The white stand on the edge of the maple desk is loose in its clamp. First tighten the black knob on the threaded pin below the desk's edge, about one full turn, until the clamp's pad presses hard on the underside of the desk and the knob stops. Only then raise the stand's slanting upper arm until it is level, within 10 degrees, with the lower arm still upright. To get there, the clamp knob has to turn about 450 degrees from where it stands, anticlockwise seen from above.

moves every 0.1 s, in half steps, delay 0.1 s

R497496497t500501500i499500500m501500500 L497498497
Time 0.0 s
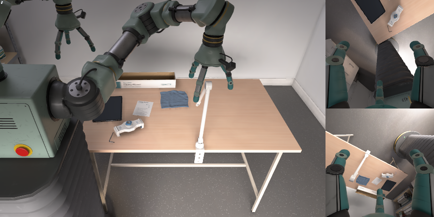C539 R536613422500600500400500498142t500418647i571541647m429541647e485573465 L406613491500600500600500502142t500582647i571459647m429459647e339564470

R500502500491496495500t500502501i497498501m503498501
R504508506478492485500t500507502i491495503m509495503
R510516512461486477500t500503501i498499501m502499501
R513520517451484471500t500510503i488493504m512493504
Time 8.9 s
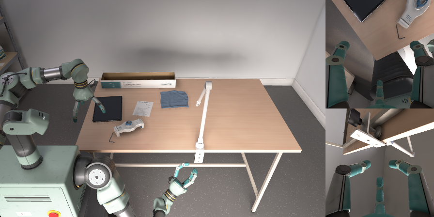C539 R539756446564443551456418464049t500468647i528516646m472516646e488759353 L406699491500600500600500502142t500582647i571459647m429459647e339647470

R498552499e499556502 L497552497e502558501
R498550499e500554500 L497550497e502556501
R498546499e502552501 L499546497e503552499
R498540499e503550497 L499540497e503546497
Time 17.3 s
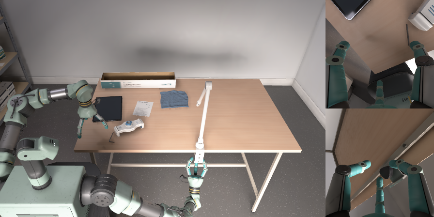C539 R551774478514426566484432428050t500467647i528517647m471517647e514775390 L406725491500600500600500502142t500582647i571459647m429459647e339675470

R497496501510618495500
R498498499503620499500
R498498499499622504500
R496498499494620511500e391544618
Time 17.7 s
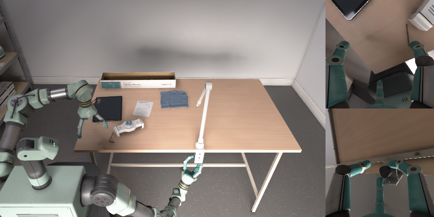C539 R552774478547421540440438449049t500467647i528516647m471517647e497790396 L406725491500600500600500502142t500582647i571459647m429459647e339675470

R494498500495614515500
R493496502496606522500
R493494502502596524500t500502500i498499500m502498500
R492488504504584525500t500504499i495497498m505497499
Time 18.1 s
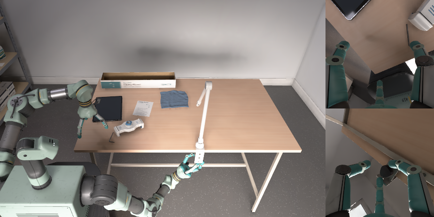C539 R552774476567426503426433497049t500467647i528516647m471517647e480796416 L406725491500600500600500502142t500582647i571459647m429459647e339675470

R492484504506570524500t500502500i498499500m502499500
R495484502505546517500t500504499i495497499m505498499
R497488501503524510500t500500501i501501501m499500501
R499494497
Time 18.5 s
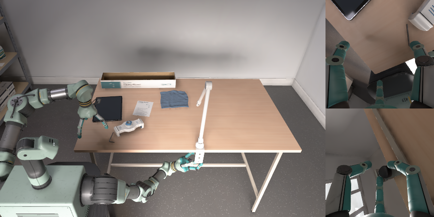C539 R551773476571436471440423524042t500471646i525514646m475515646e474788437 L406725491500600500600500502142t500582647i571459647m429459647e339675470

hold
Rt500499500m499501500
hold
R499494497t500506500i493495500m507497500
R499492497501496498500t500511500i491495500m510495500
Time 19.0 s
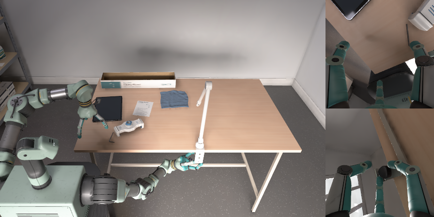C539 R551773476571437468443422526044t500470647i526515647m474515647e474787439 L406725491500600500600500502142t500582647i571459647m429459647e339675470

Rt500507498i492495497m508495497
R497492497501494498500t500513494i483490491m517490491
R499494496499486496500t500518490i474486483m526485483
R500496494497470490500t500517491i473486483m528486483
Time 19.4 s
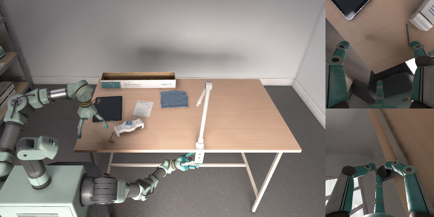C539 R551772476571436470441423525026t500483643i520509646m479510646e474788438 L406725491500600500600500502142t500582647i571459647m429459647e339675470

R503500492495454485500i472488483m528487483
R505504493494438481500t500502499i473490484m527489484
R504504495497426480500t500498502i475492486m526491486e551532378
R504506495499416480500t500494504i479495490m521494490
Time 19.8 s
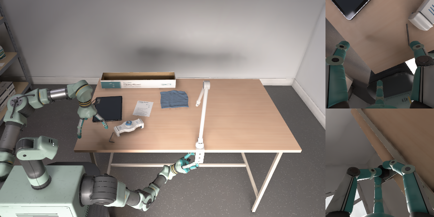C539 R552771476570429490430429509015t500496637i520505644m479506645e475794426 L406725491500600500600500502142t500582647i571459647m429459647e339675470

R504504495501408481500i480495490
R506504496501402485500
R505502498502396490500t500499500i480495490
R503502499501392496500i479494489m521493489
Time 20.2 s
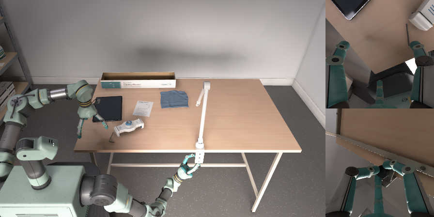C539 R552771477559422523428437471019t500491640i520505645m479507645e487795405 L406725490500600500600500502142t500582647i571459647m429459647e339675470

R503502499498392499500t500501499m522492489
R503500499494392504500t500502499i477493488m523491488e606414443
R503500499489396507500t500503499i476492487m524491487
R503500499483398506500t500502499
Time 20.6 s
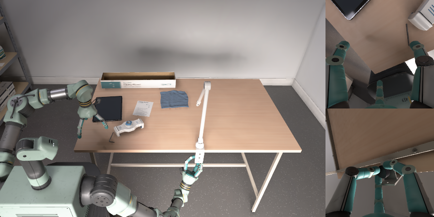C539 R551771477535422552457437435018t500492639i520506645m479507645e504785391 L406725490500600500600500502142t500582647i571459647m429459647e339675470

R503500497479406505500
R503500497476412502500t500499500i477492487
R503500497476422502500i477493488m522491488
R503500499475432499500i477493488
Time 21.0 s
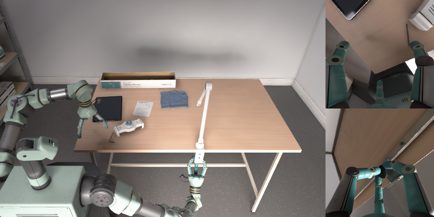C539 R551771477504429571496429429017t500493638i521506645m480507645e517771388 L406725491500600500600500502142t500582647i571459647m429459647e339675470

R503500499479448499500t500497502i480493490m519493490
R500502500486466497500t500489505i491499496m509499496
Rt500479507i503506501m496506501
R497504501t500478506i507508501m492508502
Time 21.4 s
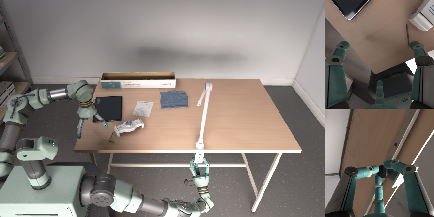C539 R551771477483437575515423438023t500486642i522507645m480509645e521765394 L406725491500600500600500502142t500582647i571459647m429459647e339675470

R496504501504510501500i507509501m491507502
R496506501512532502500i506508501
R494510500519556501500i502504500m497502500
R495508502523574500500i500501500
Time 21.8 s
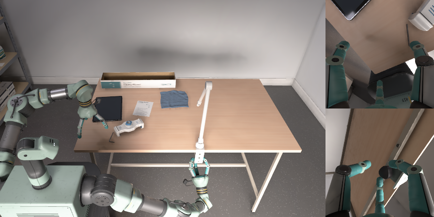C539 R551773478489434575510425435050t500468647i529517647m472517647e520767394 L406725491500600500600500502142t500582647i571459647m429459647e339675470

R495504502524588498500i499499500
R497500503523598496500e431580496
R497498501519608494500
R497498501514616492500
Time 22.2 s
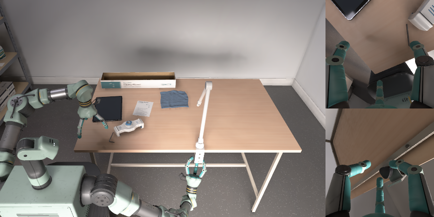C539 R551774478523425562474434429050t500467647i528517647m471517646e512777389 L406725491500600500600500502142t500582647i571459647m429459647e339675470

R497498501506620496500
R498496499500622500500
R496496499497620508500e388556608
R494498500495618513500
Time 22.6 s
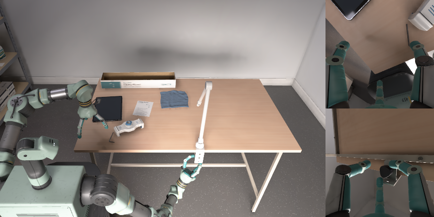C539 R552774477554422531433438460050t500467647i528517647m471517646e495792398 L406725491500600500600500502142t500582647i571459647m429459647e339675470

R493498502495610519500
R493496502498602523500
R493490502501590526500t500502500i499499500m501499500
R492486504506580525500t500506498i492495498m507496498
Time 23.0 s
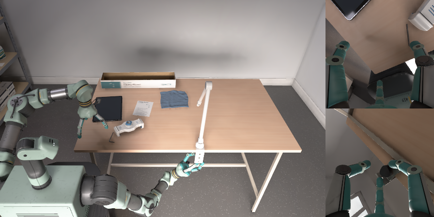C539 R552774476570428493429430507050t500467647i528517647m471517646e478796419 L406725491500600500600500502142t500582647i571459647m429459647e339675470

R494484504507560522500t500502500i498499500m501499500
Rt500506498i492495497m508495498
Rt500498501i502501501m499501501
hold
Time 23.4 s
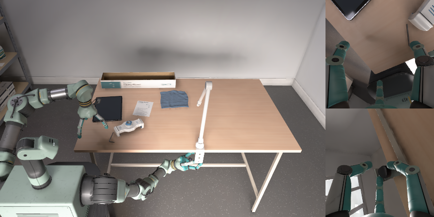C539 R551773476571437468442422526038t500473645i522513645m476514645e473788438 L406725491500600500600500502142t500582647i571459647m429459647e339675470

Rt500497501i504502501
R499494497500500500500i502501501m498501501
hold
hold
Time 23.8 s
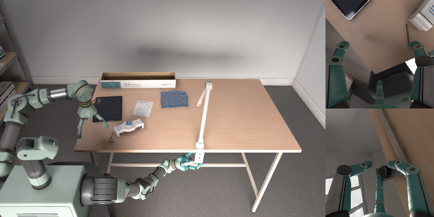C539 R551772476571437468443422526044t500470646i526515646m474515646e473787439 L406725491500600500600500502142t500582647i571459647m429459647e339675470

R499496497500498500500t500504500i496498500m503498500
R499494497499496497500t500511500i490494500m510494500
R499492497499494497500t500506498i492495497m508495497
R499492497499492496500t500502500i498498500m502499500
R499494496498480493500t500501500i496498499m504498499
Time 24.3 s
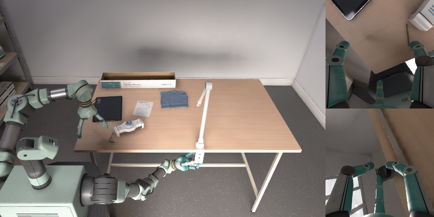C539 R551772476571437469442423525032t500478646i521512647m478512647e473788438 L406725491500600500600500502142t500582647i571459647m429459647e339675470

R499496496496464488500t500510497i484492494m515492494
R503496492496446482500t500520491i473486485m526486485e526544399
R503496492495432479500t500522488i468484479m531483480e543538382
R505500493497422478500t500512493i471487482m529486483e559526373
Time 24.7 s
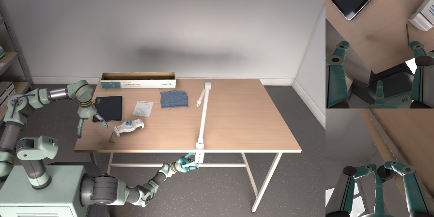C539 R551771476571432482434427516023t500486643i520508646m479509646e474793429 L406725491500600500600500502142t500582647i571459647m429459647e339675470

R506502494501412481500t500501500i474491485m526490486e572506373
R506504496502404484500t500494504i478494489m522493490e587488378
R506502496502398488500t500490506i485497493m515496494
R505502498503396492500i485498494m515496494
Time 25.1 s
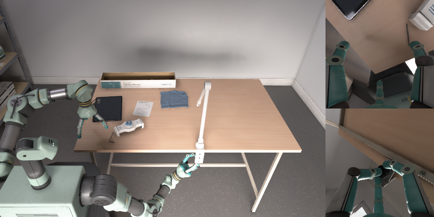C539 R551771477563423514426436482015t500496638i520505646m479507645e485796408 L406725490500600500600500502142t500582647i571459647m429459647e339675470

R504500499501394498500
R504498499497392503500t500501500i482495492m518494492
R503498499492394505500t500504498i480493490m520492490
R503498497485396505500i479492489m521491490
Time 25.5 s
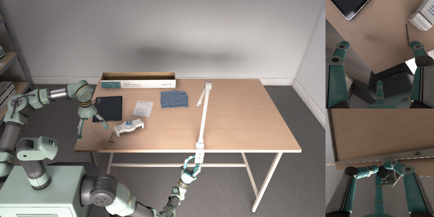C539 R551771477542421545448438442022t500488642i520508646m479509646e501787392 L406725491500600500600500502142t500582647i571459647m429459647e339675470

R503498497481402506500i479492490
R503498497477410504500i480493490m520492491
R503498499476418502500t500499500m519492491
R503498499477428500500
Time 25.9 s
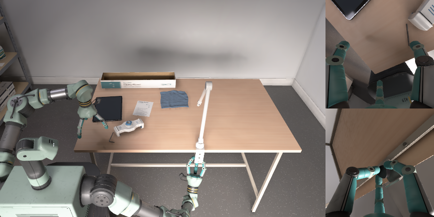C539 R551771477512427568488431428019t500492640i521507646m480509646e515773387 L406725491500600500600500502142t500582647i571459647m429459647e339675470

R503498499477440498500t500499501i481493491
R502498501484458498500t500494503i487496494m512495495
R499498502490476498500t500484505i498503498m501502499
R499500502496488499500t500479505i506507500m493506501
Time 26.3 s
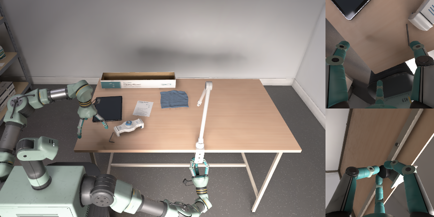C539 R551772477485436575513423437021t500490641i521508646m480509646e521766392 L406725491500600500600500502142t500582647i571459647m429459647e339675470

R497500501501498498500t500483503i506508500m491506501
R497504501509520499500t500490502i507506501m491505501
R496508501516544502500i504503501m496503501
R493510502523568502500i501501500m499501500e469546468
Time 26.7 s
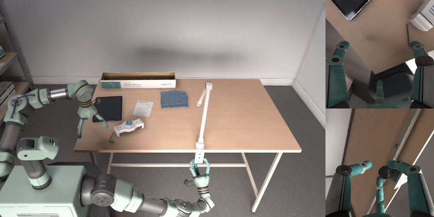C539 R551772477483437575514423438047t500469646i527516646m473516646e520766395 L406725491500600500600500502142t500582647i571459647m429459647e339675470

R495506502525582501500
R495500502525594496500
R497498503522604493500
R497498501515612493500
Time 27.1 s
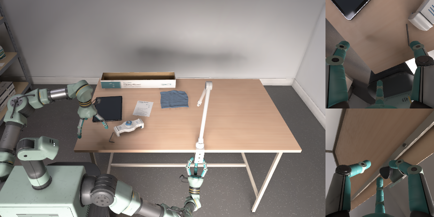C539 R551774478514427567485432428050t500467647i528517646m472517647e514775390 L406725491500600500600500502142t500582647i571459647m429459647e339675470

R497498501508618495500
R498498499503622499500
R498496499499622504500
R496498499497620509500
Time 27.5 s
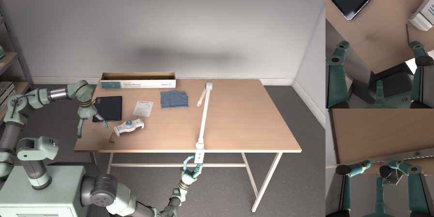C539 R552774477547421540440438449050t500467647i528517646m472517647e497790396 L406725491500600500600500502142t500582647i571459647m429459647e339675470

R494498500495614515500
R493496502496606522500e418496644
R492494504499596525500t500502500i498498500m502499500
R492488504503584527500t500505499i496497499m505497499
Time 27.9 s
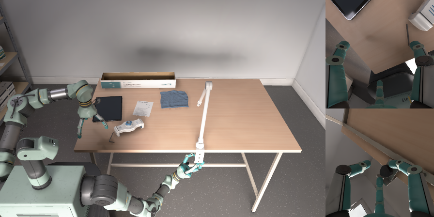C539 R552774476567426502426433497050t500467647i528517646m472517647e479796416 L406725491500600500600500502142t500582647i571459647m429459647e339675470

R495484502506570524500t500502500i498499500m502499500
R495484502506546517500t500504499i496498499m505497499
Rt500499500i501500500m499500500
hold
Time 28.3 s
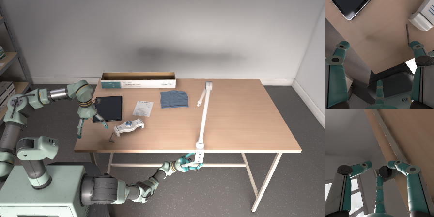C539 R552773476571436471441423524043t500471646i525515646m475515646e474789437 L406725491500600500600500502142t500582647i571459647m429459647e339675470

R499496497500502500500i502501501m498501501
R499496497
hold
hold
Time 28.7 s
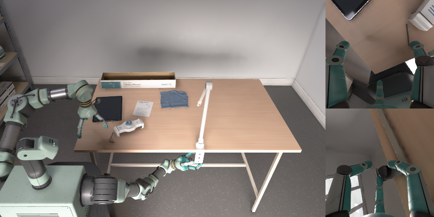C539 R551773476571437468443422526045t500470646i527515646m474515647e473788439 L406725491500600500600500502142t500582647i571459647m429459647e339675470

R499494497500498500500t500508500i493496500m508496500
R499492497501496498500t500502500i497498499m504498499
R499492497501494498500t500510497i487492495m514492495
R499492496499492496500t500505500i495498500m505497500
R501494496498482493500t500503501i501501501m499501501
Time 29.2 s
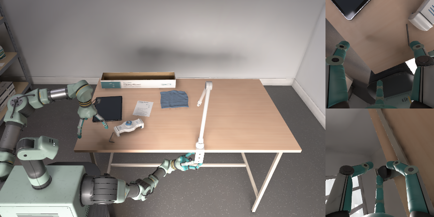C539 R551772476571437469442423525034t500475646i522512646m479512646e473788438 L406725491500600500600500502142t500582647i571459647m429459647e339675470

R502496494495470490500t500501502
R502494494497458486500t500502499i493498498m507497497
R502494494495450483500t500512495i482491492m519490491
R501496496498442482500t500519489i472485484m528484483
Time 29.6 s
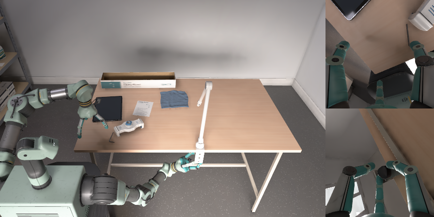C539 R552772476571433480435426518032t500479647i523512647m478512647e474793430 L406725491500600500600500502142t500582647i571459647m429459647e339675470

R501498496498434482500t500517491i472486483m528485483
R503500497500428483500t500507496i474489486m526488485e562506393
R504502495501422485500t500498501i477492488m524491487
R505502498502418488500t500493504i483496493m517495492
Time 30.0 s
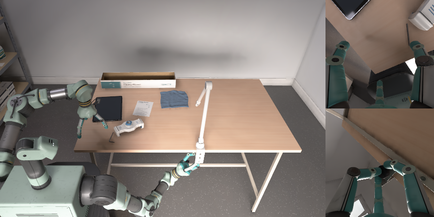C539 R552771477566425505426434493016t500496638i521507645m480507646e481797414 L405725491500600500600500502142t500582647i571459647m429459647e339675470

R505502498503416492500
R503502497501414496500t500496503
R503500499501412498500i482494491m519493491
R503500499497412501500t500502499i481494490m520492490
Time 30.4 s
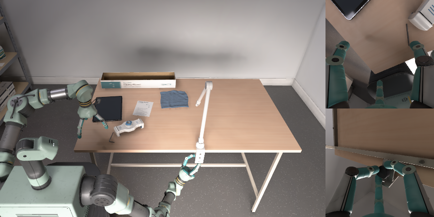C539 R552771477553421532434438458021t500490641i521507646m480508646e494793398 L406725490500600500600500502142t500582647i571459647m429459647e340675470

R503500499495412502500i481494491m520492491
R501500498490414505500t500501499m519492491e584422469
R501498498487416506500m519492491
R501498498483420505500t500499500i482494491
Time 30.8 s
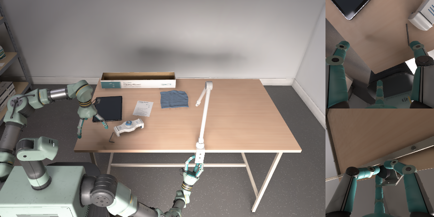C539 R551771477532423555463437432020t500491640i521507646m480509646e507782389 L406725491500600500600500502142t500582647i571459647m429459647e339675470

R501498498482426502500i481494491
R501498498480432501500
R501498498479438499500t500501500i479494490m520491490
R499498497480444497500t500502499i478493489m520490489
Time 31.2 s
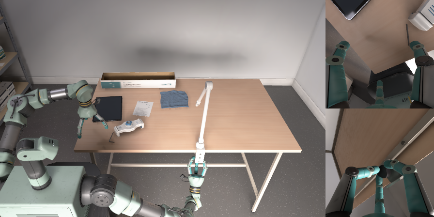C539 R551771477507429570495430429020t500490641i522507646m481510645e518770388 L406725491500600500600500502142t500582647i571459647m429459647e339675470

R499498497482452496500i479492489m520490490
R496500499486464497500t500495502i485495493m513493494
R496500501492478497500t500484505i496505498m500501499
Rt500477506i504510500m491506501
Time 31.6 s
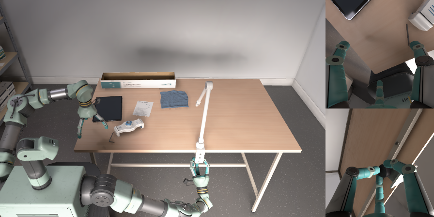C539 R551771477486436575513423437020t500491640i523505646m482510645e521765393 L406725491500600500600500502142t500582647i571459647m429459647e339675470

R495500502t500481505i506511501m490505502
R496500501501500498500i507509501m491504502
R497504497t500496501i504504501m495502501
R500514489500504500500i501501500m499501500
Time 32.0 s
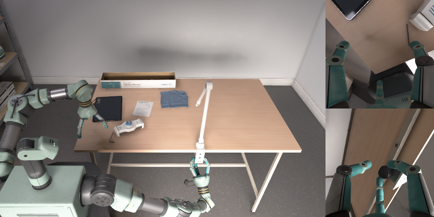C539 R551772477482437576515422439047t500469647i527516647m473516647e521765395 L406725491500600500600500502142t500582647i571459647m429459647e339675470

R502522482m501500500
R502518484
hold
R498500495
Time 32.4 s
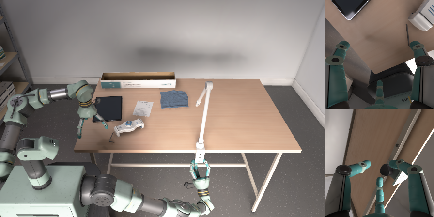C539 R551776475483437576514422439050t500467647i529517647m472517647e519768395 L406725491500600500600500502142t500582647i571459647m429459647e339675470

R497496497
hold
hold
R500510477494512506500t500497500i503501500m497502500e512484455
R501526456484524513500e519468413
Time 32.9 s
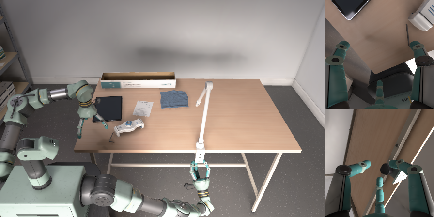C539 R551776475483437576515422439050t500467647i529517647m472516647e519768396 L406725491500600500600500502142t500582647i571459647m429459647e339675470

R500532430482526515500t500493500i506503500m493504500
R499518410490510505500t500490500i509505500m491505500
R505506400498492493500
R516502397502478484500
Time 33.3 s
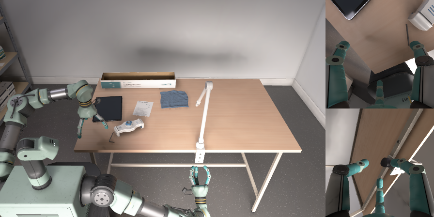C539 R552781466496443582513418444063t500461647i534519647m466520647e522763381 L406725490500600500600500502142t500582647i571459647m429459647e339675470

R520504416499478485500
R515504448
R504500476499492496500
hold
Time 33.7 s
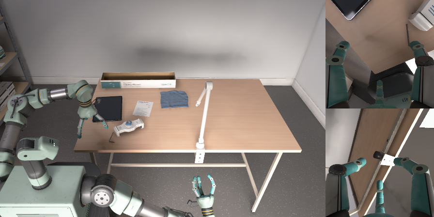C539 R555782451483444581512417446073t500456647i539522647m462522647e521764380 L406725491500600500600500502142t500582647i571459647m429459647e339675470

hold
hold
hold
R498492499 L499494497
R498484499e499490502 L499486497e504490499
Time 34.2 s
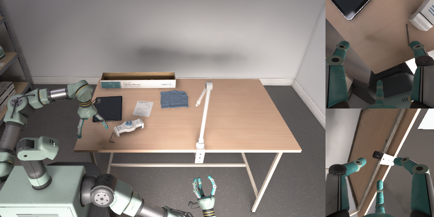C539 R555782451481444581512417445073t500456647i539522647m462522647e521765381 L406725491500600500600500502142t500582647i571459647m429459647e339675470

R498474499e499480504 L499476497e504478499
R498462499e499468504 L498464499e502468501
R496454499e499460504 L496456499e502458501
R496444499e500450500 L496446499e504452501
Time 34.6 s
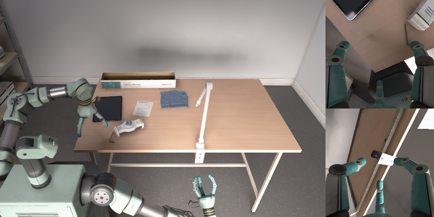C539 R555779451481444581512417445073t500456647i539522647m462522647e521762381 L406722491500600500600500502142t500582647i571459647m429459647e339672470

R497436497e504440495 L497438497e505444498
R499432497e506436494 L499434497e506442496
R499438497e503444499 L499440497e505446498
R498440499e500446500 L498442499e504448499
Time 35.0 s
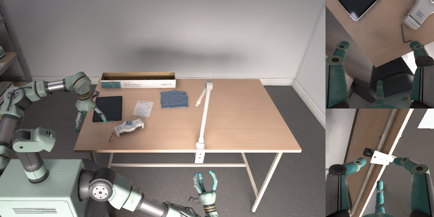C539 R555770451481444581512417445073t500456647i539522647m462522647e522753380 L406712491500600500600500502142t500582647i571459647m429459647e339663469

R498444499e497452503 L498448499e504450501
R498442499e499450504 L498446499e504448501
R496442499e499448502 L499444497e504448499
R496442499e499450502 L499444497e504448499
